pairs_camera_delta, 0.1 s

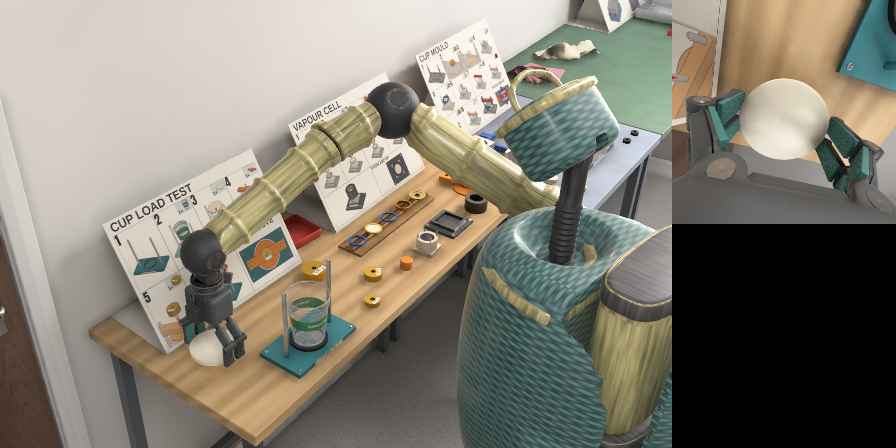R -246 247 1598, 0 84 54, 79 33 -52, 99. Camera 1139, -1 -83 -55

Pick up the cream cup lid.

position x=+6 y=-45 z=-27 rotation rx=+0.0 ry=+0.1 rz=-0.1 grip=-10
